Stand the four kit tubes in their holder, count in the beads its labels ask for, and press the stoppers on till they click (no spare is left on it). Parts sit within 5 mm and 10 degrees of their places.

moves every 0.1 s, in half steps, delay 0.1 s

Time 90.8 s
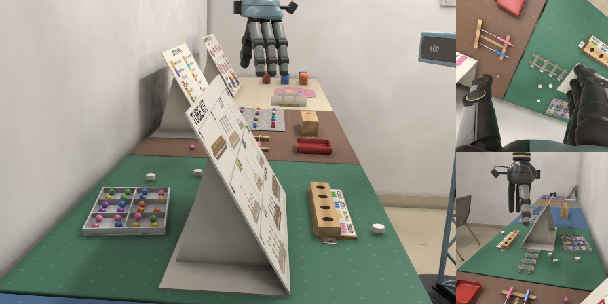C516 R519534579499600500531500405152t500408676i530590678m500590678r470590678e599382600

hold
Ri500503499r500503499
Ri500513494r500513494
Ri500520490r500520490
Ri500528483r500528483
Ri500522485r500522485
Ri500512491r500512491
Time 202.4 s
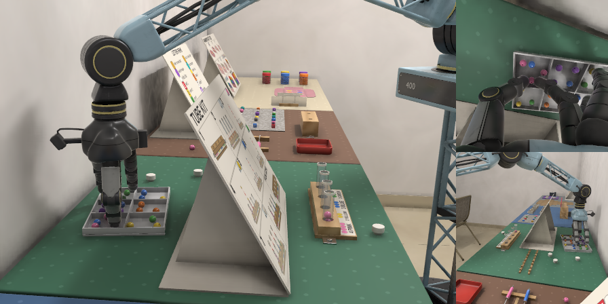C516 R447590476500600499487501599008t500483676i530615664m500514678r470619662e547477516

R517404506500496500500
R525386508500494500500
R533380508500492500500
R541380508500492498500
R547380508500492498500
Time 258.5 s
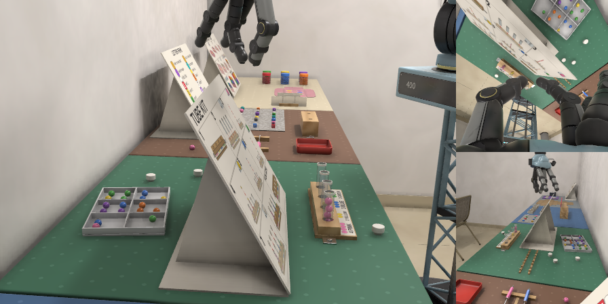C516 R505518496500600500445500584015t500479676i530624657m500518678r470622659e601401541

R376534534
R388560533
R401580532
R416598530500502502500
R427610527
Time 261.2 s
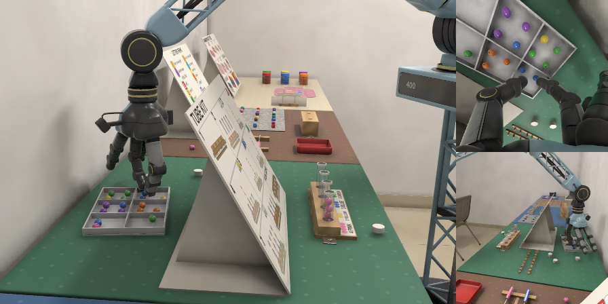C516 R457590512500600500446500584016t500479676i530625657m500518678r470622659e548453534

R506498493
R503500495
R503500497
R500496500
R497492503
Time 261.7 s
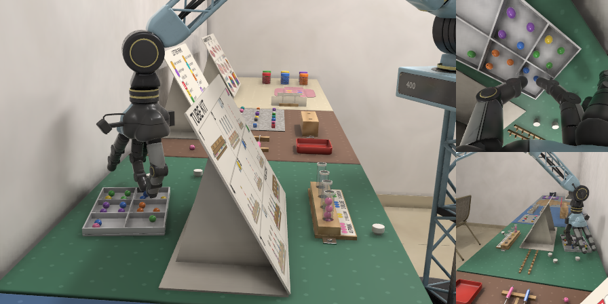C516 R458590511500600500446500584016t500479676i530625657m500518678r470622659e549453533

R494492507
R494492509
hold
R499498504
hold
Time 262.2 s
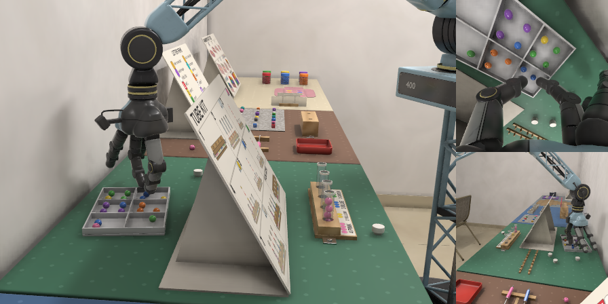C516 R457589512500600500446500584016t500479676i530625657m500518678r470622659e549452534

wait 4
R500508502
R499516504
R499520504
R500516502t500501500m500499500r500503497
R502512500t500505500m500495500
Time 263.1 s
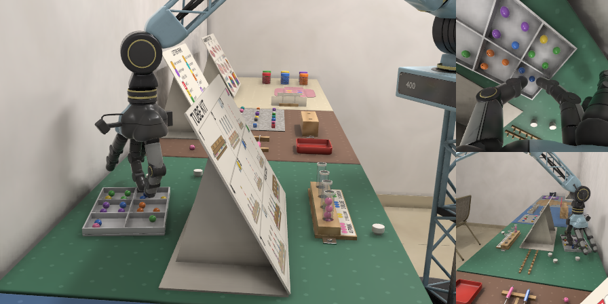C516 R456591513500600500446500584016t500479676i530625657m500518678r470622659e548454534

R502510500
Rm500495500r500503497
Rt500505500m500499500
Rt500502499i500498502m500497499r500502498
Ri500496504r500501499
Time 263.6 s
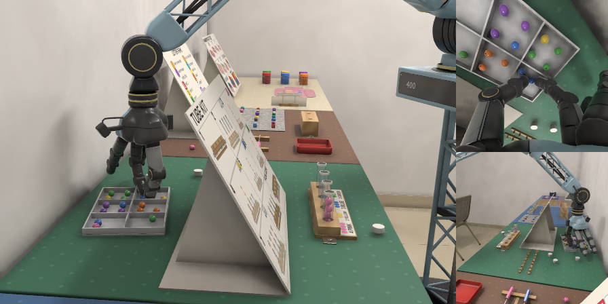C516 R457593513500600499446501584009t500482676i530625657m500515678r470621660e547454534

R500506502t500503499i500495505m500495499r500500499
Ri500494505m500496499r500500499
Ri500497502r500501499
hold
Ri500498501
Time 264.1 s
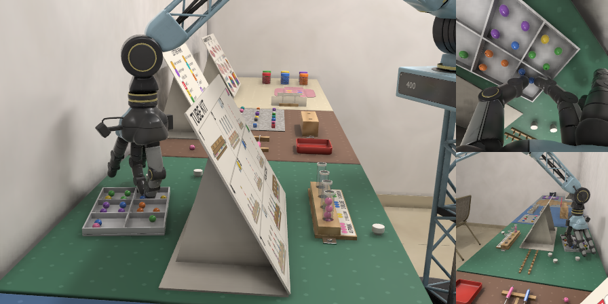C516 R457593513500600499446501584008t500482676i530618663m500514678r470616664e547455534

hold
hold
hold
R500504502
R500502502
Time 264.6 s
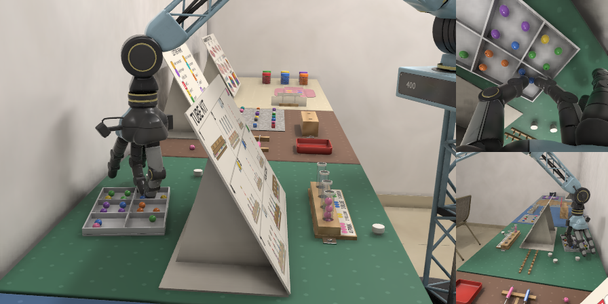C516 R457593513500600499446501584008t500482676i530616664m500514678r470616664e547455534

R500500502
R500498502500500500500
R500496500
R500492500
R502480500
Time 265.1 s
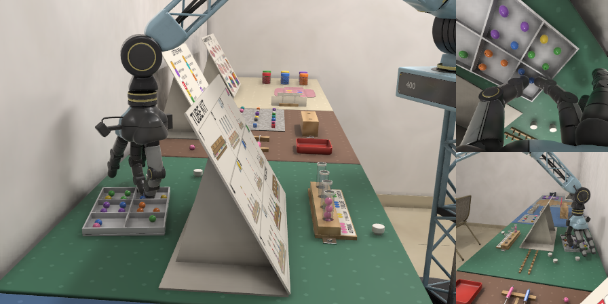C516 R456592513500600499446501584008t500483676i530616664m500514678r470616664e547454534

R504466507
R517452531
R531442557
R548438580
R558436589
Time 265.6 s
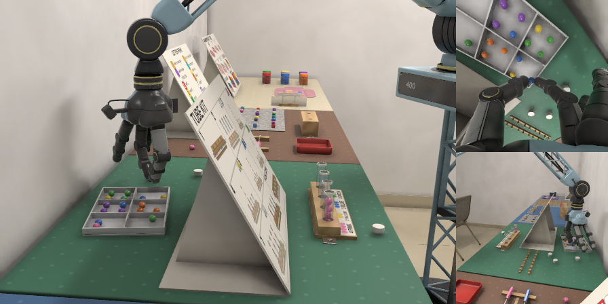C516 R460583519500600499446501584008t500483676i530616664m500514678r470616664e552445538

R564436589
R572434582
R580436576
R590436566
R599440550
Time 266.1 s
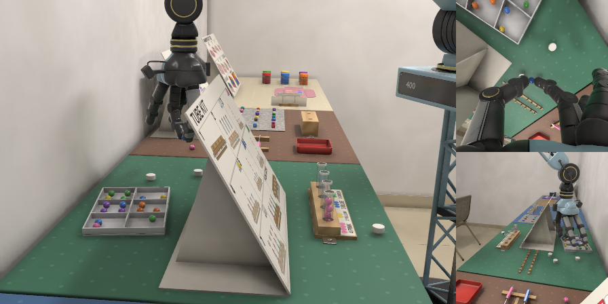C516 R478566541499600499446501584008t500483676i530616664m500514678r470616664e566422550

R607444532
R614456505
R618466481
R617482456
R609494437
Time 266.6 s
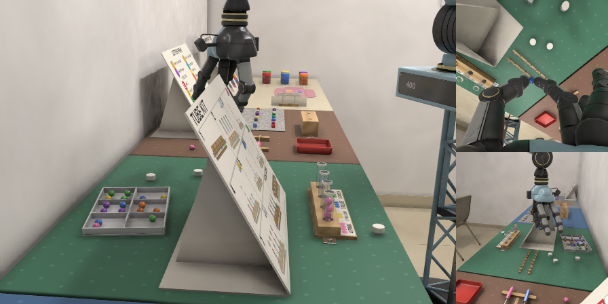C516 R506553547499600499446500584008t500483676i530616664m500514678r470616664e590403556

R600508423
R594518415
R587528411502498499500
R581534409
R575542408500500498500
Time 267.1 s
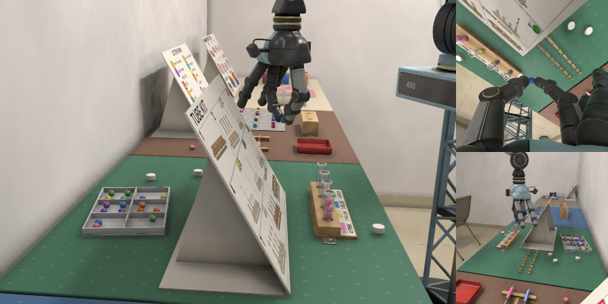C516 R532555527499600500446500584008t500483676i530616664m500514678r470616664e604397549

R566548410
R553552423
R540550440
R526540463
R513530483e483514485
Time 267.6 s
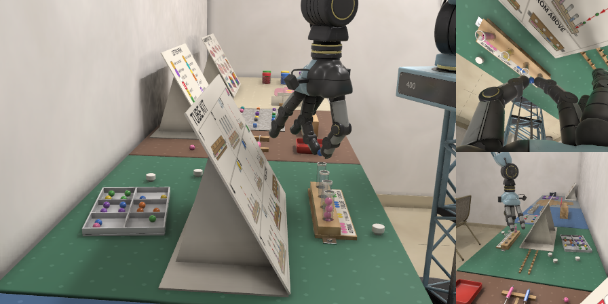C516 R548568505500600501446500584008t500483676i530616664m500514678r470616664e604402535

R503516495e486508498
Re493502502
hold
hold
R500500500
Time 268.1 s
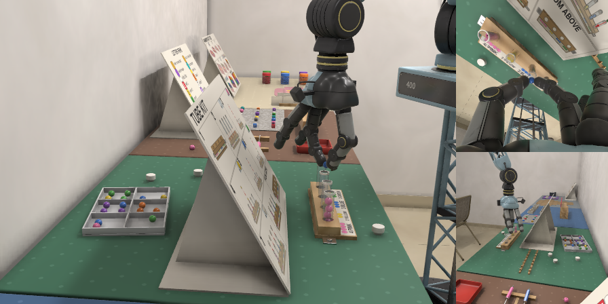C516 R550572503500600500446500584008t500483676i530616664m500514678r470616664e602404533

hold
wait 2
R496504501
R494508500
R496508499
R498508500t500502499m500497499r500502498
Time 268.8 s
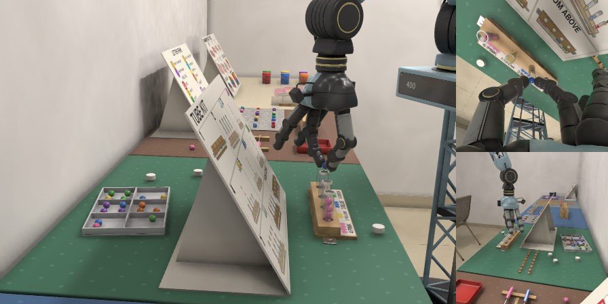C516 R549573503500600500446500584008t500483676i530616664m500514678r470616664e601404533

R500508500t500501500m500499500r500501499
Rt500499500m500501500r500501500
R500502500
Rt500499500m500501500
Rt500498500m500501500r500500501
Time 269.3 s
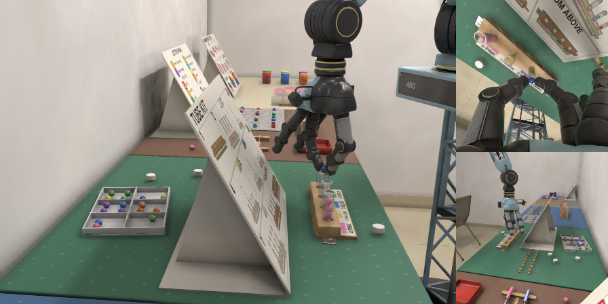C516 R549575503500600500446500584010t500482676i530616664m500515679r470615665e600405532

Rt500497500i500504497m500504500r500504497
Ri500506495r500506495
Ri500507495
Ri500505496
Rr500505496
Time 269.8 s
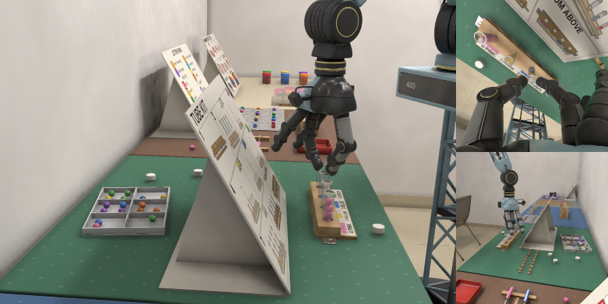C516 R549575503500600500446500584015t500479676i530620660m500518679r470618663e600405532

R500498500r500505496
R500484502i500503497r500504496
R499466506
R490444522500494500500r500503497
R477428542500486500500
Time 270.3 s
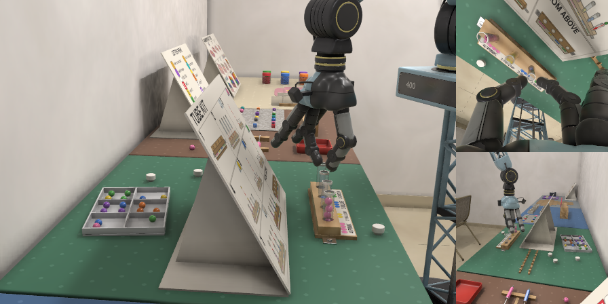C516 R549572503500600500446500584016t500479676i530621660m500519679r470622659e602403534

R461422562500476500500i500505496
R448424575500466500500
R432434580500460498500i500503498r500504496
R421444581500456498500
R410458576500452498500
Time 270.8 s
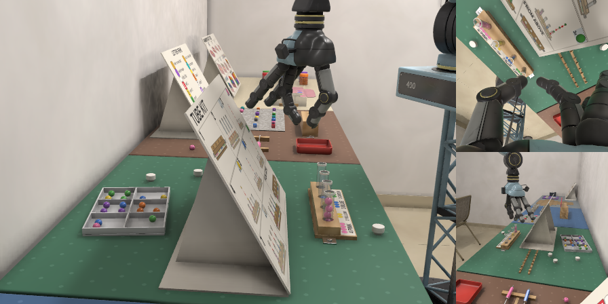C516 R538552519500600499427500568016t500479676i530625656m500519679r470622659e608396550

R402468570500448500500
R391482557502446500500
R383492544502446500500
R378506526500444500500
R376516509500442500500
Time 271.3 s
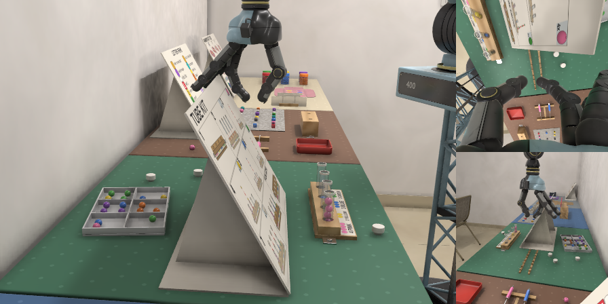C516 R514544535500600500405500532017t500479676i530624658m500519679r470622659e595399559

R379528490500442502500
R383534472500442502500
R389540457500442502500
R394546446500444502500
R404550432500444502500
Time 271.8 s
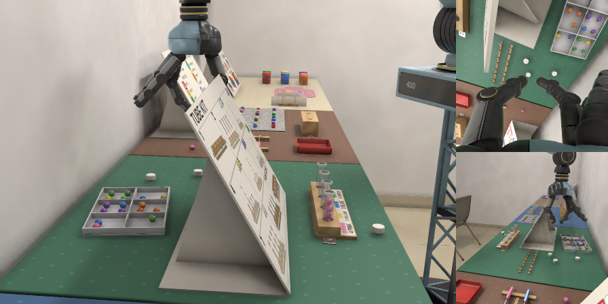C516 R479551533501600500404501473017t500479676i530624658m500519679r470622659e570416559

R410550423500446502500
R419552415500448502500
R426556409498450501500
R436562403497452503500
R444566405499456504500
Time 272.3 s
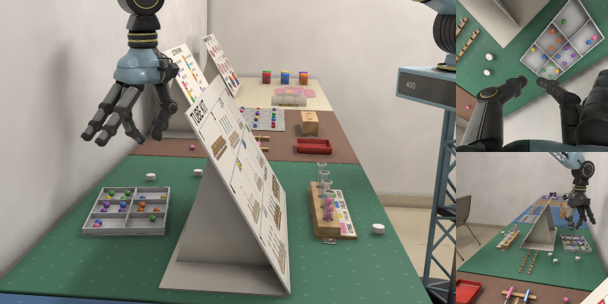C516 R456565514502600501428502431017t500479676i530624658m500519679r470622659e549441552

R458570415499464504500
R471572429498470501500
R484560457500480502500
R493544478499488504500
R501522490
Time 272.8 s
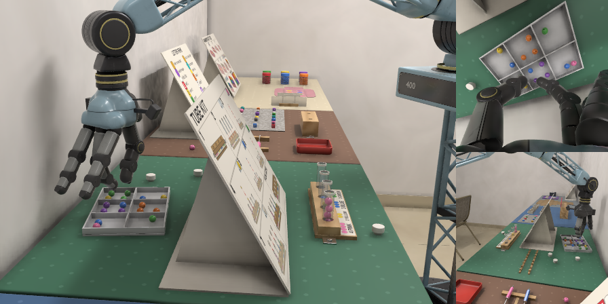C516 R445582495502600501452502412017t500479676i530624658m500519679r470622659e539466542

hold
hold
R502500499500500500500
hold
R500500500
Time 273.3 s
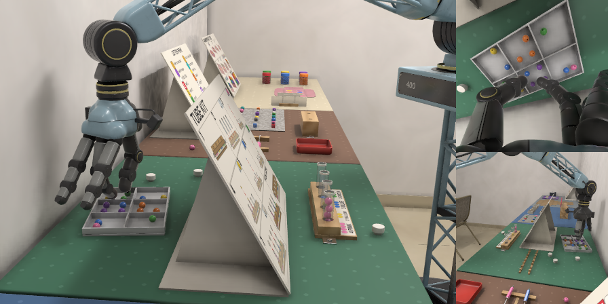C516 R446585494500600501454501411017t500479676i530624658m500519679r470622659e539467542

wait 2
R500512500
R502522500
R502526500
R500518500
R499510498
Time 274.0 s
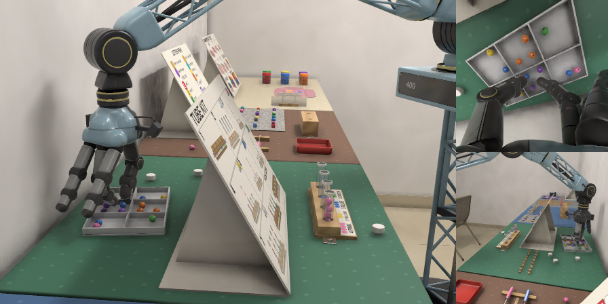C516 R446589494500600501454501411017t500479676i530624658m500519679r470622659e538469541

R497504495
R496500493
R496498491
R494500490
R496500491t500500499
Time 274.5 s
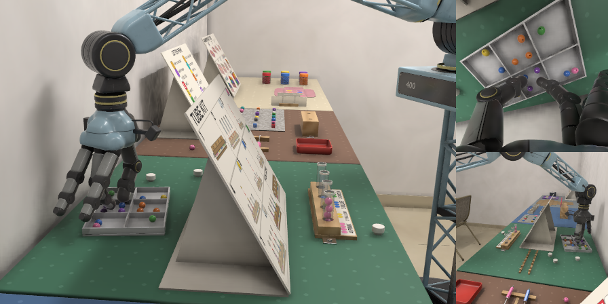C516 R445590492500600501454501411017t500479676i530624658m500519679r470622659e538471540

R496502493
R496500493
R496500491
R496500491
R496500493
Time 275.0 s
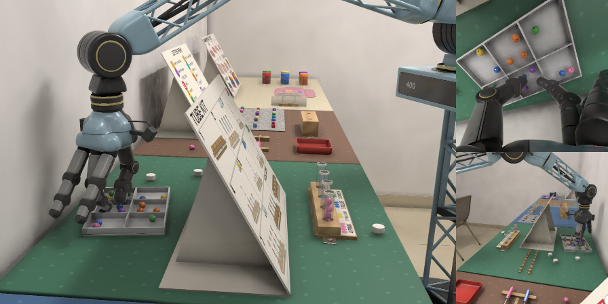C516 R444590490500600501454501411017t500479675i530624658m500519679r470622659e537474539

R497500495t500501501
R500498498
R503494503
R504492507
R503492511
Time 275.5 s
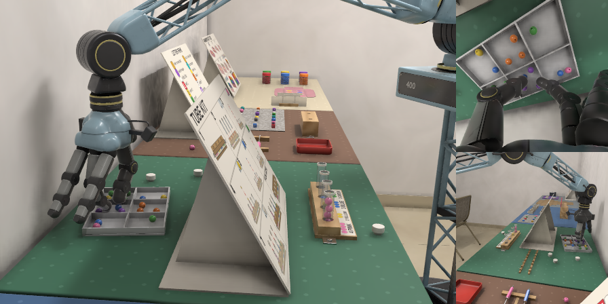C516 R444589490500600501454501411016t500480676i530624658m500519678r470622659e537474538

R502494507
hold
hold
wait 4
R506508510
R508516517
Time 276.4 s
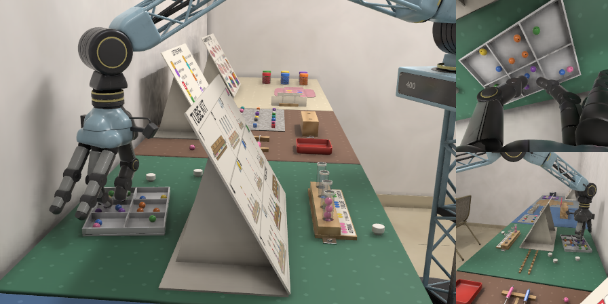C516 R444588491500600501454501411015t500480676i530624658m500519678r470622659e538472539

R507518514t500499500
R502518507t500503500m500497500r500503497
R501514502t500506500m500494500
R500510500
Rt500506500m500494500r500503497
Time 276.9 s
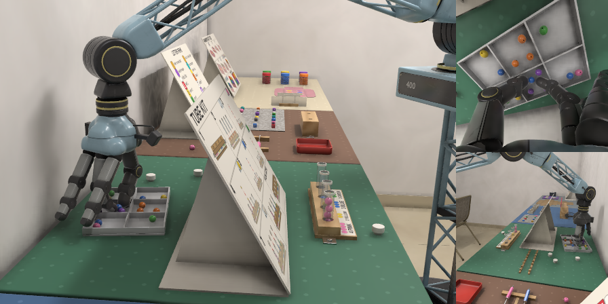C516 R445593493500600501454501411012t500481676i530624658m500517679r470622660e537472540

Rt500502499m500496499
Rt500503498i500499501m500496498r500501499
Ri500497502r500500499
R501506502i500497503r500500499
Rr500501499
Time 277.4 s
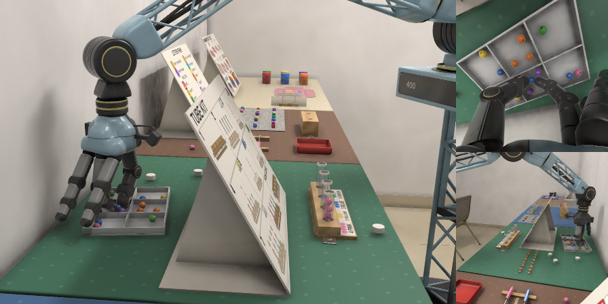C516 R445593493500600501454501411008t500483676i530622659m500515678r470619662e537472540

Ri500495503
Ri500497502
Ri500497502r500503497
Ri500498501
hold
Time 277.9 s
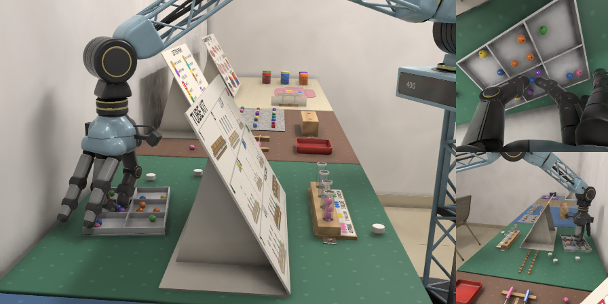C516 R445593493500600501454500411008t500484676i530617663m500516678r470616664e537472540

hold
R501502502
R501500502
R500498500
R500496500
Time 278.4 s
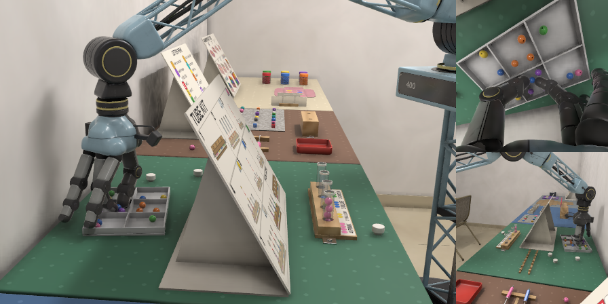C516 R445593493500600501454501411008t500484676i530615664m500516678r470614666e537472540

R500492500
R500478500
R502462500
R508434502
R515408506
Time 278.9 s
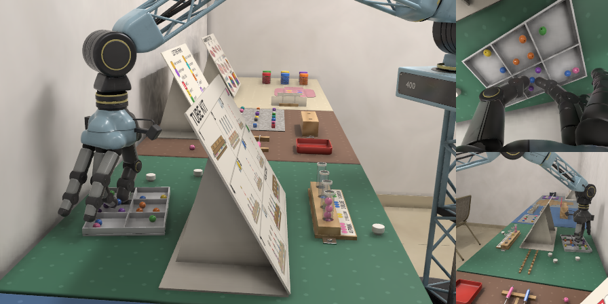C516 R445588493500600501454501411008t500484676i530615664m500515678r470614666e538469541

R525388506500502500500
R533380508500504498500e537412524
R543378509500506498500e543408525
R551380511500508498500
R559384511500508498500
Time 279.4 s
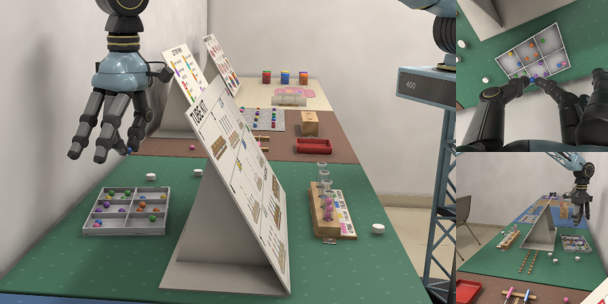C516 R452560495500600500452500412008t500484676i530615664m500515678r470614666e547447546

R565388511500508498500
R575396513500510498500
R587404514500510498500
R597414515500510498500
R605426517500510498500
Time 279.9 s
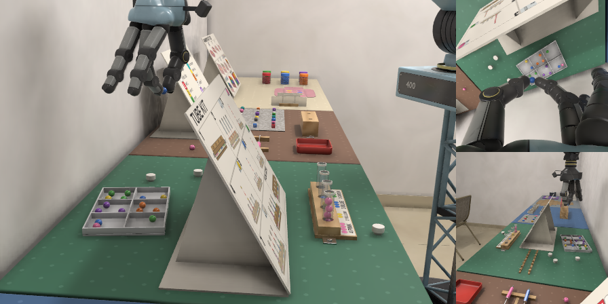C516 R471532498499600500445500416008t500484676i530615664m500515678r470614666e566422552

R614444515500508498500
R620462514500508498500
R627484512501510496500
R628506510501510496500
R624530507500510498500
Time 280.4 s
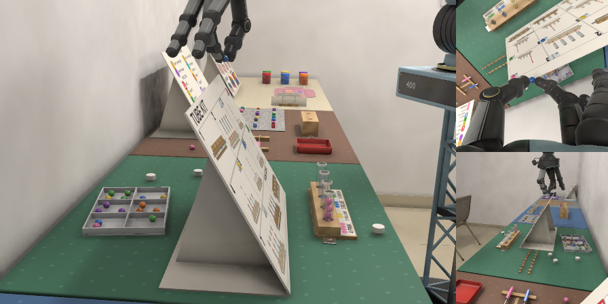C516 R501519502499600500438499421008t500484676i530615664m500515678r470614666e591402558

R618550506500510498500
R610568506500510498500
R600580503500508498500
R589592500499508498500
R577600499499508498500
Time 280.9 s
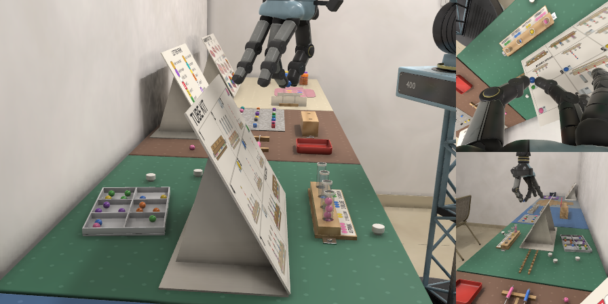C516 R531533503499600500432500427008t500484676i530615664m500515678r470614666e606395559

R565610498500506498500
R554612497500506500500
R540604498
R527590499498504500500
R513566499
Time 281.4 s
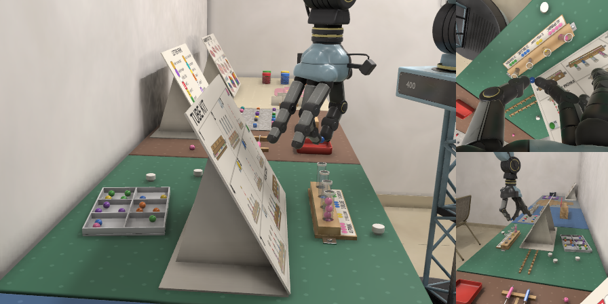C516 R547562503500600500428500431008t500484676i530615664m500515678r470614666e598400550

R506544500
R502520500
hold
R500498500
hold
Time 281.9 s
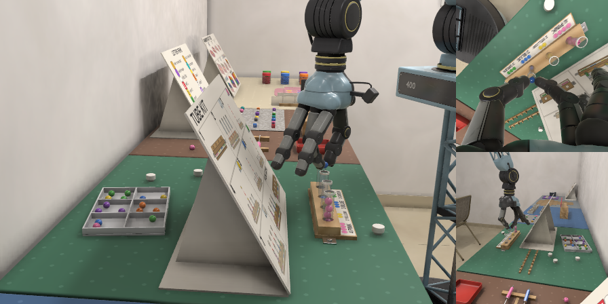C516 R549572502500600500427500432008t500484676i530615664m500515678r470614666e592404545

hold
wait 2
R502504500
R501508502
R501510502
R502510500t500501500m500497499r500505496
